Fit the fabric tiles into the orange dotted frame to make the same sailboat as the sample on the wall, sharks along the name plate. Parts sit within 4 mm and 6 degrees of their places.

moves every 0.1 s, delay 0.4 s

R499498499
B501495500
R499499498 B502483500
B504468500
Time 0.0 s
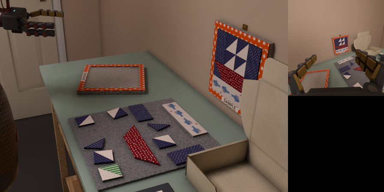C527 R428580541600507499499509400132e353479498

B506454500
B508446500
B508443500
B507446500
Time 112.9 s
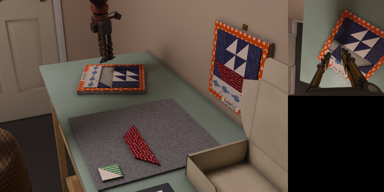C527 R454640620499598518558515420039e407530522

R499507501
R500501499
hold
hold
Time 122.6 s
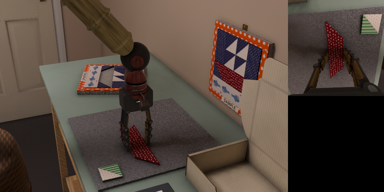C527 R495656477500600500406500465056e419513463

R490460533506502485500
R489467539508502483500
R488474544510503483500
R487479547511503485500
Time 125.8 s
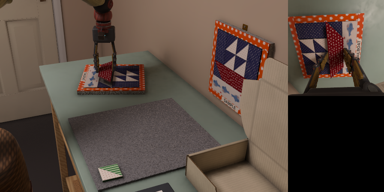C527 R456649604498600498400498499057e409532522

hold
hold
R500497498
R500496497
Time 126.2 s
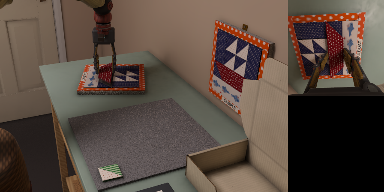C527 R456650604498600498400498499057e409532523

hold
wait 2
R500503499
R501506500
R501507499
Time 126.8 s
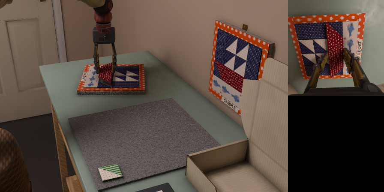C527 R457649604499600498400498499057e409532522

R500505499
R499503499
R499501499
R499499499
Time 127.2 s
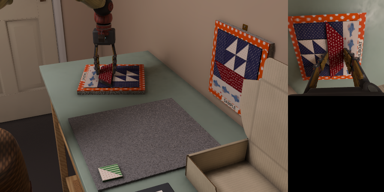C527 R457651604498600498400498499057e410533523

R499499499500500500510
R499498499500500500506
hold
hold
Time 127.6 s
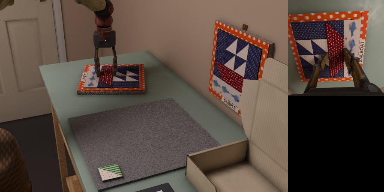C527 R457653604498600498400498499057e410534524

hold
hold
hold
hold
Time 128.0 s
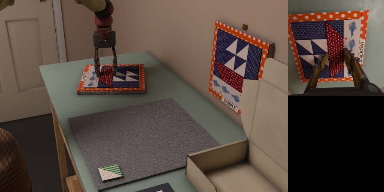C527 R457653604498600498400498499058e410534524

R499493498
R499487498501500499500
R499477497503500498500
R498470495505500497515
R496462492509500494500
R493458490512500492539
